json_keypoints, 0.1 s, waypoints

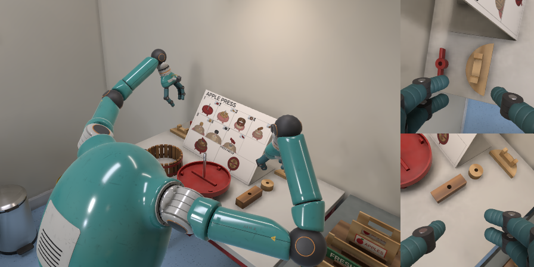R 411 -302 260, 42 31 -85, 78 -60 17, 43, tips 0 -33 145, 12 27 146, -12 27 146. L 627 404 196, 27 -24 -93, -96 -11 -25, 46, tips 0 35 146, 12 -28 147, -12 -28 147. Base. Camera -432 -751 882, 64 60 -49, 70 -72 4
{"right": {"points": [361.2, -338.3, 362.9, 386.9, -282.9, 255.0, 436.1, -320.2, 265.7], "thumb": [0.0, -33.0, 145.5], "index": [11.5, 26.8, 146.5], "middle": [-11.5, 26.8, 146.5]}, "left": {"points": [594.5, 432.6, 307.8, 595.4, 400.4, 187.5, 659.1, 407.9, 204.2], "thumb": [0.0, 35.2, 146.1], "index": [11.5, -28.2, 147.0], "middle": [-11.5, -28.2, 147.0]}, "base": [0.0, 0.0, 0.000]}

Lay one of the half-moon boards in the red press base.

{"right": {"points": [376.3, -359.5, 345.9, 403.8, -314.1, 234.9, 446.5, -346.0, 245.8], "thumb": [0.0, -25.9, 143.9], "index": [11.5, 22.6, 145.4], "middle": [-11.5, 22.6, 145.4]}, "left": {"points": [602.7, 438.7, 288.3, 606.6, 408.0, 168.8, 662.2, 414.3, 183.0], "thumb": [0.0, 30.4, 145.6], "index": [11.5, -25.3, 146.5], "middle": [-11.5, -25.3, 146.5]}}
